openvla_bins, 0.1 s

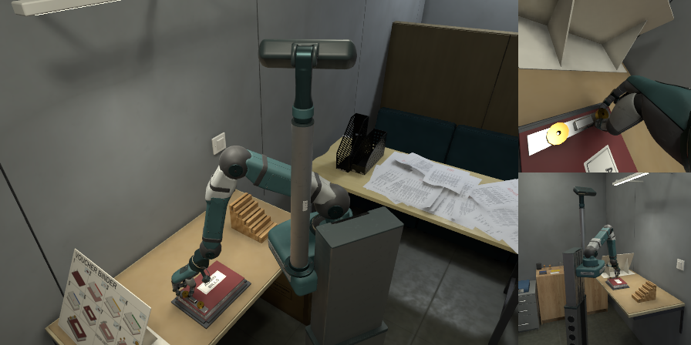R -273 450 1390, 4 87 49, -100 2 5, 9, tips 10 29 124, 17 62 125, 7 44 64. Base. Camera 1188, -4 -84 -54

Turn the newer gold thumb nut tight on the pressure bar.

128 128 128 128 128 128 0 126 122 131 128 133 131 128 128 128 128 128 128
